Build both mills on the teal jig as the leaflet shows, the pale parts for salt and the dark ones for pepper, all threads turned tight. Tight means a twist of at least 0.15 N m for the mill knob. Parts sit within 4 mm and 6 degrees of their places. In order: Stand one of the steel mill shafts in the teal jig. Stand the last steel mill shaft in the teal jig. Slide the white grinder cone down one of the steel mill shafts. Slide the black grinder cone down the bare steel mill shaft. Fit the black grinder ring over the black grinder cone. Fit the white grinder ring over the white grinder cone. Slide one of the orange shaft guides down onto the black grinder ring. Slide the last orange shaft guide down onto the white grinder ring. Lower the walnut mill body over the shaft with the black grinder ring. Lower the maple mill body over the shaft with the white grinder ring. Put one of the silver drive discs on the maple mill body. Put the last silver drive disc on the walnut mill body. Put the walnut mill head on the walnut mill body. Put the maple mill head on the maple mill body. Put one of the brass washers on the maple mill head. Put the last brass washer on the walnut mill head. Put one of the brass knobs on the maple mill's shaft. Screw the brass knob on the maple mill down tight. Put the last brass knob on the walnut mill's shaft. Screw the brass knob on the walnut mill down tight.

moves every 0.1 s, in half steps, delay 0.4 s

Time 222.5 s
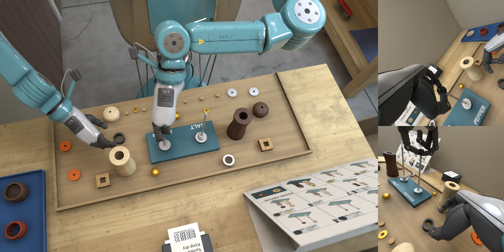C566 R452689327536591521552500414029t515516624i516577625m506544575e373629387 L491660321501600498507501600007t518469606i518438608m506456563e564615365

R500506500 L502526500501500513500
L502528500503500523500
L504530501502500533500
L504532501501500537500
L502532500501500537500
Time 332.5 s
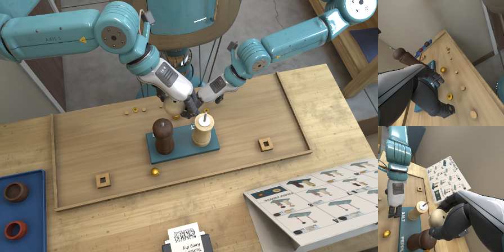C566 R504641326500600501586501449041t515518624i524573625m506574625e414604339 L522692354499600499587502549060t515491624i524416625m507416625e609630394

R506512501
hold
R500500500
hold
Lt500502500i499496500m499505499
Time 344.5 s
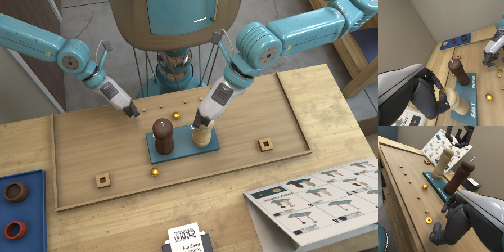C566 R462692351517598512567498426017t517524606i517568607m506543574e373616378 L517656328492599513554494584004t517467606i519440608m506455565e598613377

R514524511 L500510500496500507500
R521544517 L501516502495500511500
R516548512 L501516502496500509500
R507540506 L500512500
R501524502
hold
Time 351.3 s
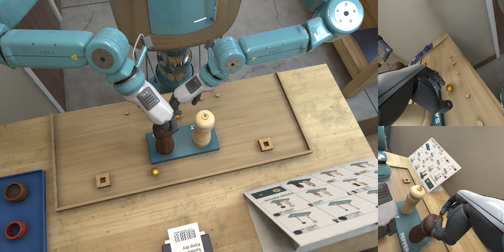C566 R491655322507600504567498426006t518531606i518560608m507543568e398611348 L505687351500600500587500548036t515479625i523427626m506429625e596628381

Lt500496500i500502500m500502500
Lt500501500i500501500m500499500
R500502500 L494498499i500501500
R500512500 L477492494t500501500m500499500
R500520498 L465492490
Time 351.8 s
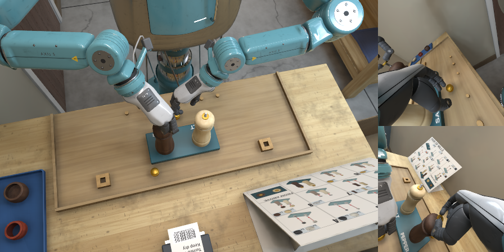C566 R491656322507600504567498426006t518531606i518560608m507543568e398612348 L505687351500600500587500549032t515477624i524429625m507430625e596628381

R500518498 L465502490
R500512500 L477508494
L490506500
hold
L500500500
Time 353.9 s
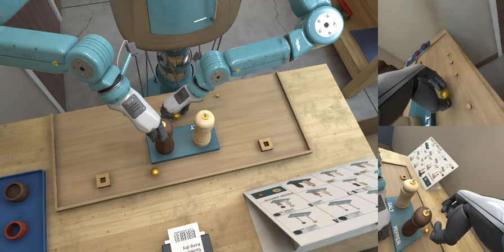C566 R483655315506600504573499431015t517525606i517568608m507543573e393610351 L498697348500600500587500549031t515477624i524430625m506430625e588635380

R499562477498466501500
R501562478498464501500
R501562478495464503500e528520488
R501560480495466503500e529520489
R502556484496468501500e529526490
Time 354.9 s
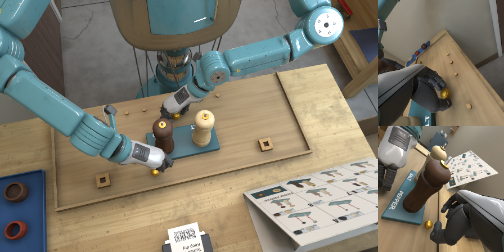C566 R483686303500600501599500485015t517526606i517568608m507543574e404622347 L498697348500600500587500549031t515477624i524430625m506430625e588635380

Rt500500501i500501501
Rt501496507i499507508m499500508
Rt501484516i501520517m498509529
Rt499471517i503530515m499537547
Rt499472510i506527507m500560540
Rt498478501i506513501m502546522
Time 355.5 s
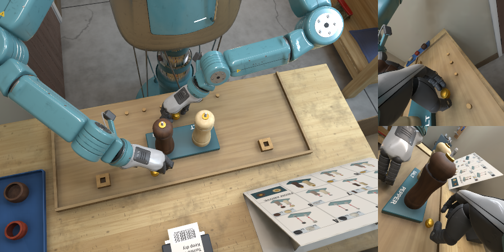C566 R483687303500600500599500486017t517525608i517570611m506543576e404622347 L498697348500600500587500549031t515477624i524430625m506430625e588635380

Rt498489498i504506499m502527503
Ri502503499m501512499
hold
hold
Rt500509501i500494501m500492500 Lt500495500i500505500m500505500
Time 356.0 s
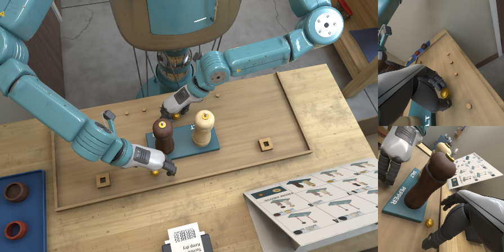C566 R483687303500600500599500486096t516490624i523603625m506598626e404622347 L498697348500600500587500549031t515477624i524430625m506430625e588635380

Rt500511501i500488501m500487500 L498502500500498500500
Rt500513501m500488500 Lt500495500i500505500m500505500
Rt500512500i500494499m500488500 L500500500500502500500t500496500i500505500m500505500
Rt500511500i500494499m500488500 L500500500t500496500i500505500m500505500
Rt500512500i500491499m500488500 Lt500501500i500501500m500505500
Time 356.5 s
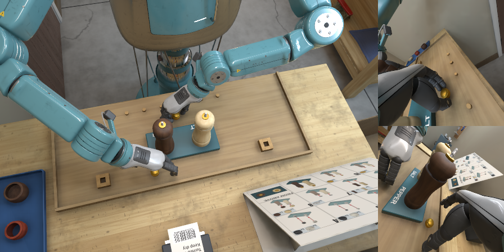C566 R483687303500600500599500486087t515496624i524598627m506598625e404622347 L498697348500600500587500549024t515473624i524434625m506433625e587635380

Rt500512500i500490500m500488500 L500502500t500497499i499502499m500501499
Rt500510500i500489500m500488500 Lt501490497i499505498m500503498
Rt500509500i500488500m500490500 Lt501485496i499506498m500503498
Rt500507500i500489500m500495500 L500500500t501487497m500504499
Rt500503500i500494500m500497500 L500488500m500504498
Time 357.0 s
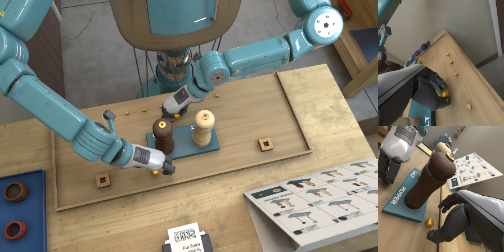C566 R483687303500600500599500486054t515513625i523584625m506580625e404622347 L498697348500600500588500548019t515473625i524437626m506439625e587635380

Rt500499500i500499500m500499500 L500474500i499506498m500505498
Rt500504499i500498499m500497499 L500462500500496500500i499507498
Rt500502500i500499500m500499500 L500454500500490500500t501488496e506480491
Rt500504500i500498500m500499500 L500444498500478500500t501486496i499508498m499506498e504480491
Rt500500501i501500500m500501500 L503434497500468500500t502484495m499507497
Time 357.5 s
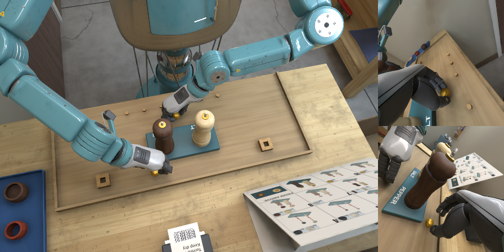C566 R483687303500600500599500486034t515522625i523571626m506570625e404622347 L498695348500600500588500548017t515470624i524437625m507438625e588634379

Rt500499500m500501500 L505430495500464500500i498509497
Rt500499500 L508428492500464500500
L509430488500464500500
Ri499500500 L511432486500464500500
L516434483500464500500
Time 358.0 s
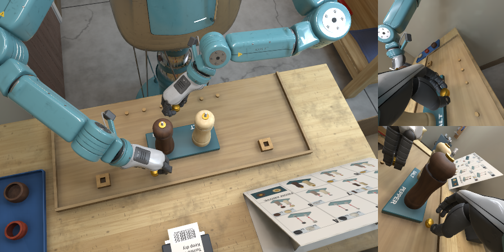C566 R483687303500600500599500486030t515524625i524570625m506569625e404622347 L499679347500600500575500566016t515470624i524438625m506438625e589630378

L519434480500464498500
L524438475502464499500e494464484
L528442470500464500500e497462487
L533448465500464500500
L538456462500464500500
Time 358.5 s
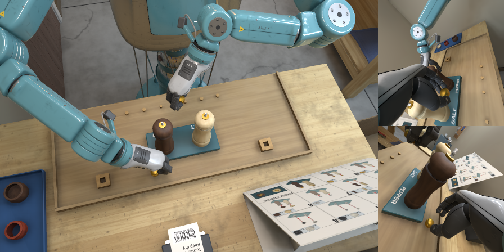C566 R483687303500600500599500486031t515524625i523570625m506570625e404622347 L502661343500600500549500587016t515470624i524438625m506438625e587624374

L543466457500464500500
L546474453500464498500
L543488457500466498500
L536500461498470500500
L522504476498482500500
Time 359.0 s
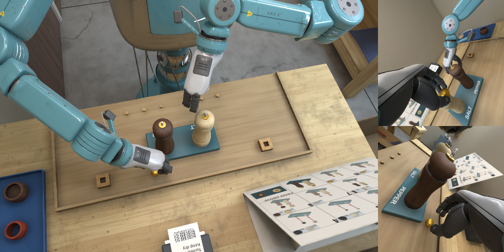C566 R483687303500600500599500486031t515524625i523570625m506570625e404622347 L512648334499600500517500598016t515470624i524438625m506438625e587616372

hold
hold
hold
L500500500
L500502502
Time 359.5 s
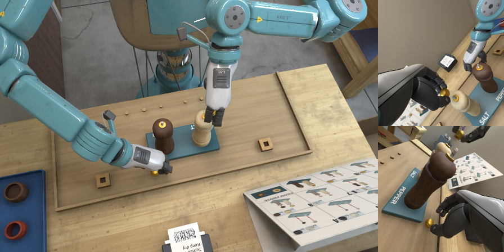C566 R483687303500600500599500486031t515524625i523570625m506570625e404622347 L519647326500600500496500600016t515470624i524438625m506438625e587615372

L494506507
L487510513
L487510511
L492508508
hold
L497502503
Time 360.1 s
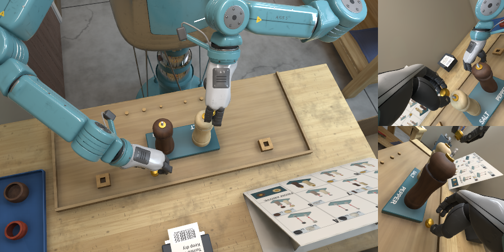C566 R483687303500600500599500486031t515524625i523570625m506570625e404622347 L518648327500600500497500600016t515470624i524438625m506438625e586616371

L500502500
L500504498
L503504497
L502504499
L500506498
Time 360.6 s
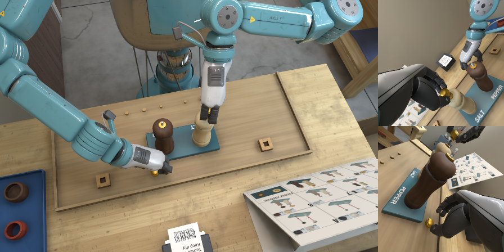C566 R483687303500600500599500486031t515524625i523570625m506570625e404622347 L517650329500600500497500600016t515470624i524438625m506438625e586617371

L500506500
hold
hold
hold
L500504500
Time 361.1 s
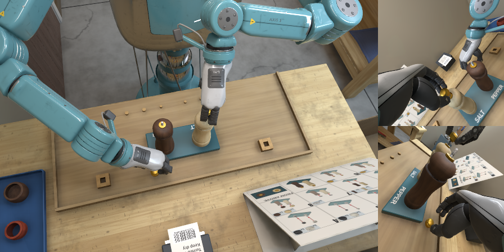C566 R483687303500600500599500486031t515524625i523570625m506570625e404622347 L517651328500600500497500600016t515470624i524438625m506438625e586617372

L500506500
L500508500
L500508500500504500500
L500506500500528500500e524494510
L502502500500556500500t501484495m500506498
L502502500502582500500
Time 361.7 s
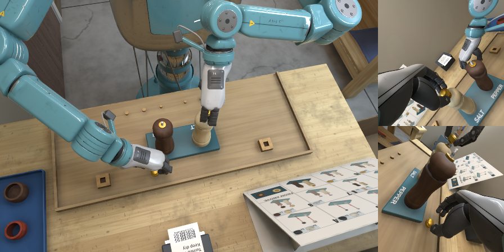C566 R483687303500600500599500486031t515524625i523570625m506570625e404622347 L517652328500600500497500600016t515470624i524438625m506438625e586618372

L502502500502600500500
L502502500500604500500
L502502499500600502500e522482509
L503502497500598502500
L503502497500598500500
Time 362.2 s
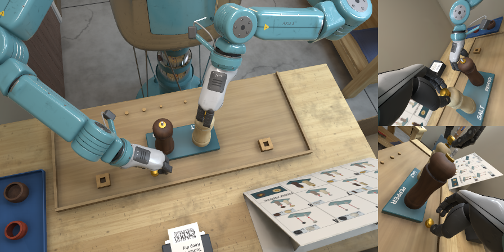C566 R483687303500600500599500486031t515524625i523570625m506570625e404622347 L517653328501600501542499591016t515470624i524438625m506438625e596616377

L500502498502600500500
L499504498502606500500
L499504498500610500500e416490455
L498502500500612500500
L500502500500612498500
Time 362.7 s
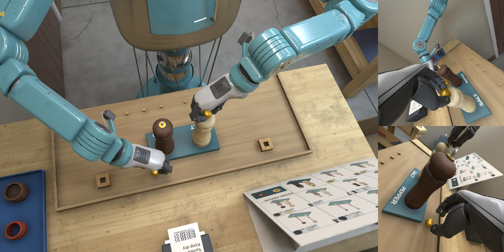C566 R483687303500600500599500486031t515524625i523570625m506570625e404622347 L518653328501600499597499522016t515470624i524438625m506438625e594615375

L498504500500612498500e375460464
L498502500500590498500e394454477
L500500500500546498500
L502502500500514498500
hold
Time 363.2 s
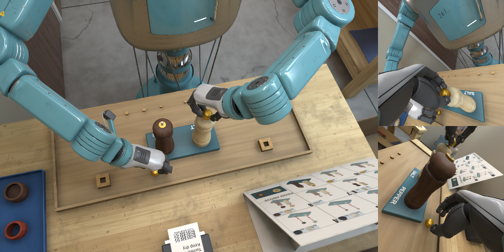C566 R483687303500600500599500486031t515524625i523570625m506570625e404622347 L518653327499600500571500430016t515470624i524438625m506438625e568609365

hold
L498502500t500488496i499507498m500505498
L498500501500498498500t500496499i500502499m500502499
L498500501500490498500t500501500i500499500m500499500e512494501
L500502500500476498500t500501500i500498500m500498500
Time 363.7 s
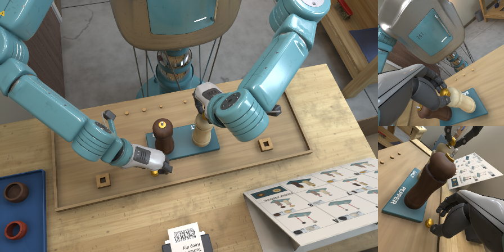C566 R483687303500600500599500486031t515524625i523570625m506570625e404622347 L518653327499600500546501411016t515470624i524438625m506438625e561606363

L502502499498442500500t500501500i500498500m500498500
L502502500498410500500t500502500i500498500m500498500
L504500501500392500500t500503500i500496500m500496500e621514535
L500498502501388502500m500497500
L500498502500390502500i500498500
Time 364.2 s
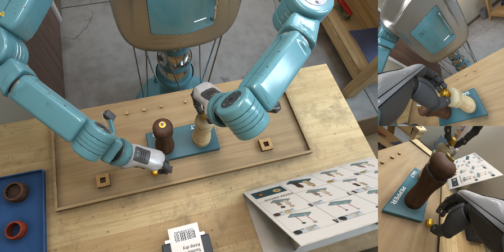C566 R483687303500600500599500486031t515524625i523570625m506570625e404622347 L517653327500600500558500418020t515472624i524436625m506437625e568606364

L500498502500392502500m500499500e580478542
L500498502500400502500m500499500
L500498502499410504500i500499500
L498500501500414502500m500499500e521488513
L500500502502412500500
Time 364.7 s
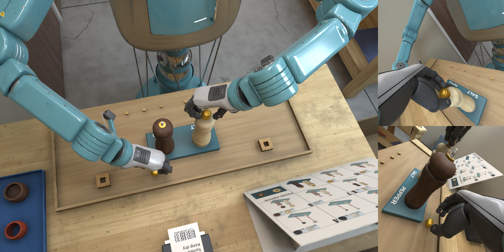C566 R483687303500600500599500486031t515524625i523570625m506570625e404622347 L518653327502600500600498502027t515475624i524432625m506433625e595606374

L500500500500410500500
L498498500500402502500
L498500500500394502500
L498500500498390500500
L498500500498388500500
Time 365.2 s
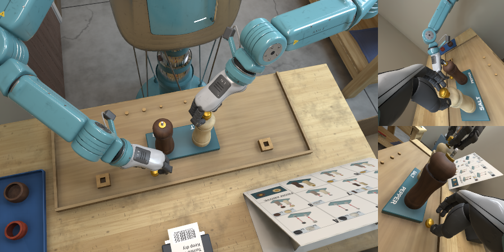C566 R483687303500600500599500486031t515524625i523570625m506570625e404622347 L518653328501600501566499575028t515475624i524431625m506432625e599601376

L498500500500386500500e403498460
L498500500502386499500e397466465
L498500500500388498500e395444473
L499498498500390498500e403462483
L500498500500424498500
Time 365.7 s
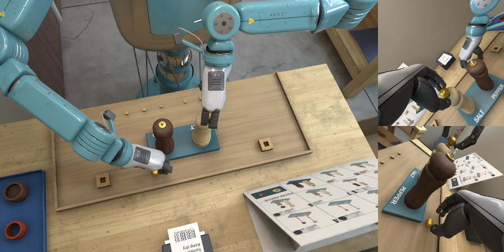C566 R483687303500600500599500486031t515524625i523570625m506570625e404622347 L517653328499600500475500597028t515475624i524431625m506431625e581603367

L500500502500468500500
hold
hold
L502500499t500499500i500501500m500501500
Lt500496500i500504500m500504500
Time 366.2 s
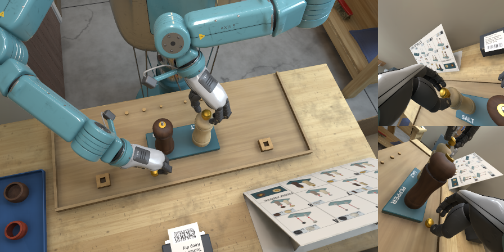C566 R483687303500600500599500486031t515524625i523570625m506570625e404622347 L517653328500600500410500545028t515475624i524431625m506431625e562596363

L502500499
Lt500496500i500505500m500504500
Lt500496500i500505500m500504500
L500500500500506498500t500501500i500505500m500504500
L500500500500528500500i499499500m500504500e518486502
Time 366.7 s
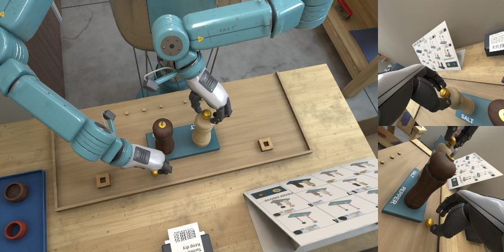C566 R483687303500600500599500486031t515524625i523570625m506570625e404622347 L517653328500600500410500544024t515473624i524433625m506434625e562597363

L500500500500556500500t501496499i499502499m500501500e537462507
L502500500500582500500t501488497i499504499m500501499e558454514
L502500500500600500500t501482495i499508498m500504498e584478520
L502502500500610500500t500486496
L502502500500612502500t500486496i499509497m500506497
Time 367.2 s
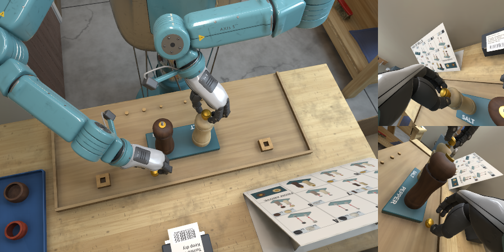C566 R483687303500600500599500486031t515524625i523570625m506570625e404623347 L517653328500600500417500556020t515473624i524437626m506439625e566593364

L502500500501612502500t501485495i498510496e593496541
L502500500502610500500i498510497
L502500500500600500500
L502500499500590502500
L502500499501584502500
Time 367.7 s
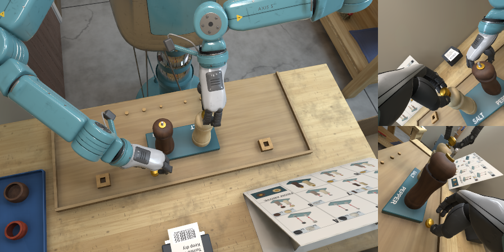C566 R483687303500600500599500486031t515524625i523570625m506570625e404622347 L518653328500600500497500600017t515469624i524437625m506438625e589590371

L501500496502578500500
L501500496500574500500
L499500496500578500500e490558489
L500500498500586500500e476582482
L500500500500594500500
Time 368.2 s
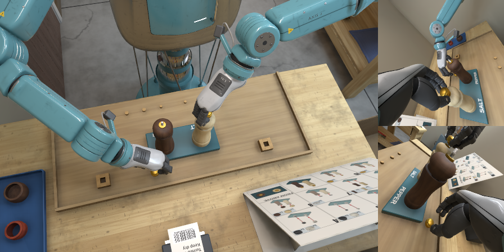C566 R483687303500600500599500486031t515524625i523570625m506570625e404622347 L518653328500600500574500567017t516469624i524437625m506439624e599591377

L500500500500602500500
L498500500498608500500
L498500500498612500500
L499500498498610500500
L498500500500594498500e386478471
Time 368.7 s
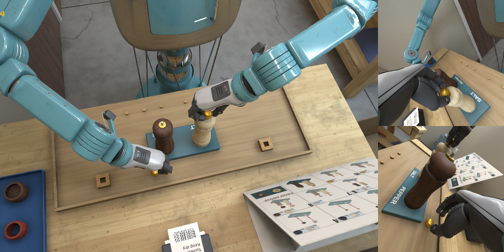C566 R483687303500600500599500486031t515524625i523570625m506570625e404622347 L518653327500600501600500496017t516469624i524437625m506439624e590606372

L500500500499572498500t500485495e410468481
L500498498497542497500
hold
hold
hold
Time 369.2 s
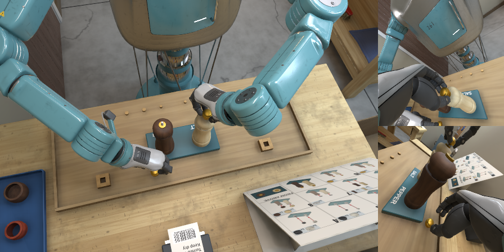C566 R483687303500600500599500486031t515524625i523570625m506570625e404622347 L517653328499600501557502418017t516469624i524437625m506439624e563604363

hold
L502500500500500500500
Lt500492498i499505499m500503499
L500498500500498500500t501500500i500500501m500501500
L500498500500494500500t500501500i500499500m500499500
L500500498500486500500t500501500i500498500m500498500
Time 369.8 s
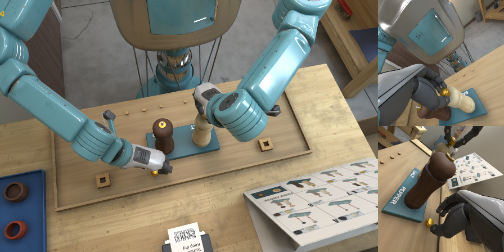C566 R483687303500600500599500486031t515524625i523570625m506570625e404622347 L518653327500600500546500411017t515469624i524437625m506438624e561603363

L500500498500462500500t500501499i500498499m500497499
L500500500498426500500t500502500i500497500m500497500e593504516
L502500500500398500500t500503500i500497500
L503500503500388500500t500502500i500498500e622496539
L501500502500388502500t500501500i500498500m500498500
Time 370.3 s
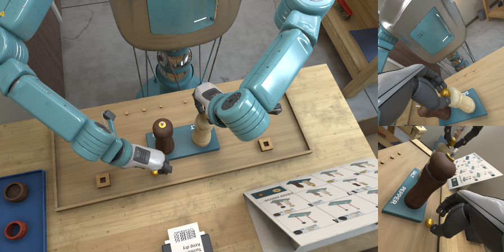C566 R483687303500600500599500486031t515524625i523570625m506570625e404622347 L518653327500600500554500416021t515472624i524435626m507436625e566603364

L500500502500388502500e588466544
L500498502500396502500e560440535
L500498502500412502500t500501501m500499501
L500500502500424502500m500499501
L500502502501428502500
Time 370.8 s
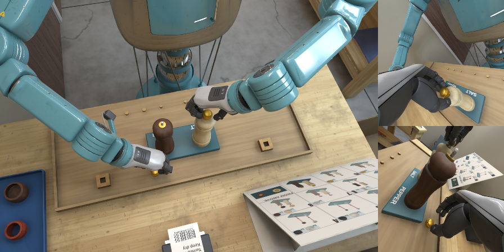C566 R483687303500600500599500486031t515524625i523570625m506570625e404622347 L518653327501600500600499493027t515474624i524431626m507433625e594600373

L499500504501430502500e500488502
L500500502500430500500e497518495
L500500498500422500500
L499498498500408502500
L498500500498396501500
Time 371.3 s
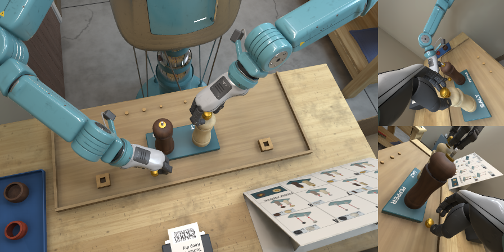C566 R483687303500600500599500486031t515524625i523570625m506570625e404622347 L518653328501600500577499564029t515475625i524431626m507432625e598587377

L498498500498390500500e423496461
L498500500500388500500
L499500498500388498500
L498502500500388498500e398512470
L498500500500388498500
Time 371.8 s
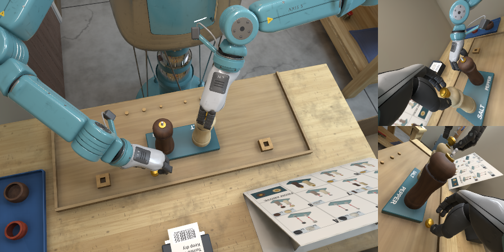C566 R483687303500600500599500486031t515524625i523570625m506570625e404622347 L518653328500600500507500600029t515475625i524431626m507432625e587590370

L498500501500402498500e423532486
L499500504500442500500
hold
L500500500500498500500
hold
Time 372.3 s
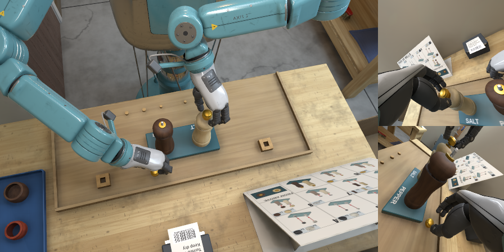C566 R483687303500600500599500486031t515524625i523570625m506570625e404622347 L517653327500600500419500558029t515475625i524431626m507432625e564595364

hold
L502502499t500495500i500505500m500504500
Lt500494500i500506500m500505500
Lt500494500i500506500m500506500
Lt500494500i500507500m500506500
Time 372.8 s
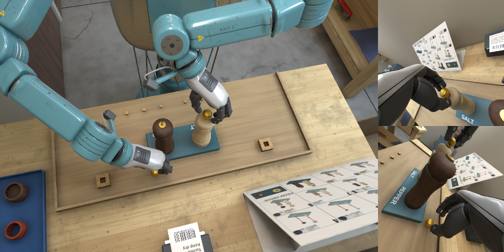C566 R483687303500600500599500486031t515524625i523570625m506570625e404622347 L517653328500600500410500544029t515475625i524431626m507432625e562596363

Lt500498499i500502499m500501499
L500500500500504500500t501492497i499504498m500503498
L500502500500528500500t502485495i498506497m499505497
L500500500500556500500t502481494i498508497m499508497e535464506
L502500500500582500500i498509497
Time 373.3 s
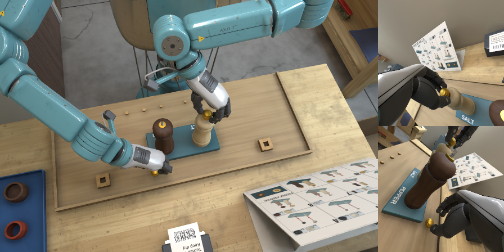C566 R483687303500600500599500486031t515524625i523570625m506570625e404622347 L518653328500600500410500544018t515471625i524437626m507437626e562596363

L504500501502602500500t501483495
L504500501502610500500
L502500500500610500500
L500500500500612500500
L500500500500610500500e579502539
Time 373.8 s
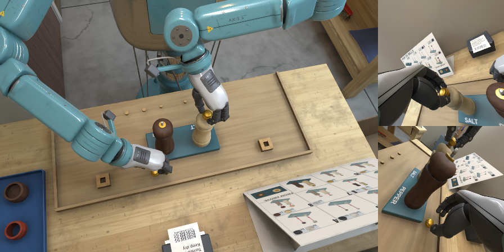C566 R483687303500600500599500486031t515524625i523570625m506570625e404622347 L518653328500600500440500580016t516469624i524437625m506438625e575590366

L502500499501600502500
L502500499501592502500
L502500499501584502500
L501500496500578502500t500483495i499509498
L501500496500574500500
